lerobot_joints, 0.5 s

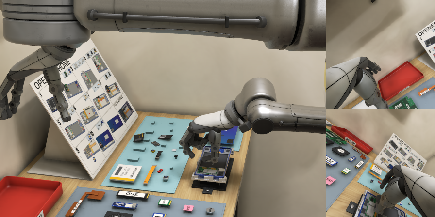R joints -26 16 -12 125 -6 -51 23, 403 -333 68, 18 -2 -98, 98 -11 19, 10, tips 17 32 123, 19 69 123, 6 47 80, -11 43 71. L joints 89 32 -83 85 -123 70 -101, 673 -26 310, 0 0 -100, -100 0 0, 104, tips 9 10 133, 25 -112 135, 6 -113 135, -11 -113 131. Torso joints 882. Base. Camera 195 876 736, 22 -89 -39, -97 -23 -2
{"right_j1.pos": -26.4, "right_j2.pos": 16.2, "right_j3.pos": -11.8, "right_j4.pos": 124.7, "right_j5.pos": -6.0, "right_j6.pos": -50.6, "right_j7.pos": 23.0, "right_grip.pos": 9, "right_thumb_x.pos": 16.6, "right_thumb_y.pos": 32.2, "right_thumb_z.pos": 122.8, "right_index_x.pos": 18.6, "right_index_y.pos": 69.0, "right_index_z.pos": 123.4, "right_middle_x.pos": 6.3, "right_middle_y.pos": 47.0, "right_middle_z.pos": 79.9, "right_ring_x.pos": -10.8, "right_ring_y.pos": 43.3, "right_ring_z.pos": 71.2, "left_j1.pos": 88.9, "left_j2.pos": 31.9, "left_j3.pos": -82.9, "left_j4.pos": 84.7, "left_j5.pos": -122.7, "left_j6.pos": 70.3, "left_j7.pos": -100.6, "left_grip.pos": 100, "left_thumb_x.pos": 8.8, "left_thumb_y.pos": 9.9, "left_thumb_z.pos": 133.1, "left_index_x.pos": 24.9, "left_index_y.pos": -112.5, "left_index_z.pos": 134.8, "left_middle_x.pos": 6.5, "left_middle_y.pos": -112.6, "left_middle_z.pos": 135.3, "left_ring_x.pos": -11.4, "left_ring_y.pos": -113.2, "left_ring_z.pos": 131.3, "t1.pos": 882.0, "forward.pos": 0.0, "left.pos": 0.0, "turn_left.pos": 0.0}

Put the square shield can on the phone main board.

{"right_j1.pos": -22.6, "right_j2.pos": 22.6, "right_j3.pos": -8.7, "right_j4.pos": 123.4, "right_j5.pos": 3.0, "right_j6.pos": -52.7, "right_j7.pos": 23.1, "right_grip.pos": 0, "right_thumb_x.pos": 17.3, "right_thumb_y.pos": 37.5, "right_thumb_z.pos": 121.2, "right_index_x.pos": 18.6, "right_index_y.pos": 64.9, "right_index_z.pos": 121.9, "right_middle_x.pos": 6.3, "right_middle_y.pos": 47.0, "right_middle_z.pos": 80.0, "right_ring_x.pos": -10.8, "right_ring_y.pos": 43.3, "right_ring_z.pos": 71.3, "left_j1.pos": 88.9, "left_j2.pos": 31.7, "left_j3.pos": -83.0, "left_j4.pos": 84.5, "left_j5.pos": -122.7, "left_j6.pos": 70.3, "left_j7.pos": -100.7, "left_grip.pos": 100, "left_thumb_x.pos": 8.8, "left_thumb_y.pos": 9.9, "left_thumb_z.pos": 133.1, "left_index_x.pos": 24.9, "left_index_y.pos": -112.5, "left_index_z.pos": 134.8, "left_middle_x.pos": 6.5, "left_middle_y.pos": -112.6, "left_middle_z.pos": 135.3, "left_ring_x.pos": -11.4, "left_ring_y.pos": -113.2, "left_ring_z.pos": 131.3, "t1.pos": 882.1, "forward.pos": 0.1, "left.pos": 0.0, "turn_left.pos": 0.0}
